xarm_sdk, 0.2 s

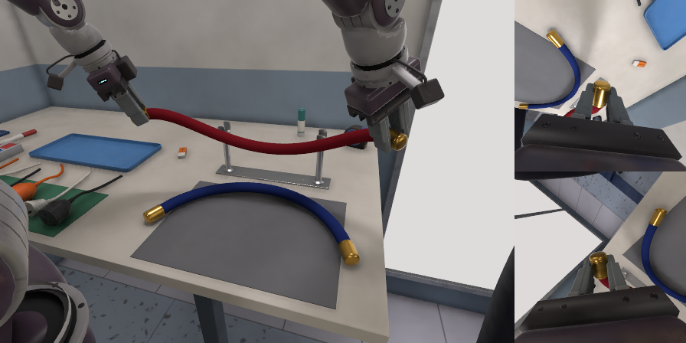R 523 -451 207, 40 -24 -88, -68 57 -46, 26. L 465 46 207, 37 -14 -92, 76 61 22, 26. Camera 36 -452 405, 77 40 -50, 44 -90 -4
right.set_servo_cartesian([523.2, -451.3, 207.1, -152.4, 3.8, -127.9])
right.set_gripper_position(239)
left.set_servo_cartesian([465.2, 46.3, 206.6, 166.7, 19.6, 124.2])
left.set_gripper_position(239)

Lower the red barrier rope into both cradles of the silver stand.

right.set_servo_cartesian([578.3, -453.3, 215.7, -145.1, 4.1, -123.4])
right.set_gripper_position(4)
left.set_servo_cartesian([518.4, 64.2, 216.0, 160.3, 22.4, 121.4])
left.set_gripper_position(4)
